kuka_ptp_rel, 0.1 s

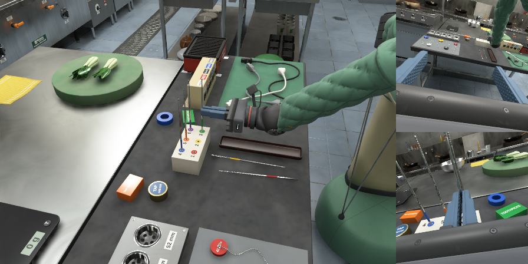R joints 117 2 131 129 52 -56 26, 429 -801 140, 1 -100 0, -100 -1 0, 4. L joints 52 39 -29 108 120 -60 140, 749 103 322, 2 -99 -11, -100 -2 -1, 110. Torso joints 565. Camera 1167 -629 677, -75 -20 -63, -25 97 -1

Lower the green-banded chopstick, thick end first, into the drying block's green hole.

R: PTP_REL {A1 -0.28, A2 0.08, A3 0.17, A4 -0.11, A5 0.16, A6 -0.10, A7 0.11}
R: GRIP(0.0)
L: PTP_REL {A1 -0.05, A2 0.01, A3 0.00, A4 0.01, A5 0.00, A6 0.01, A7 -0.04}
